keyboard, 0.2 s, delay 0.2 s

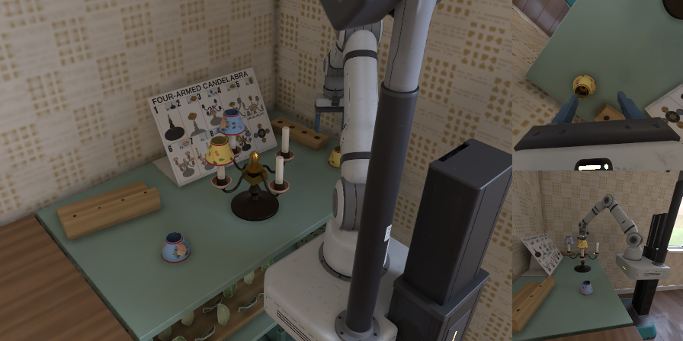R 242 781 1389, 0 100 0, -100 0 -1, 74. Base. Camera 928, 0 56 83, 100 1 0

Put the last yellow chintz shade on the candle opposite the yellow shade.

> d8 f17 w3
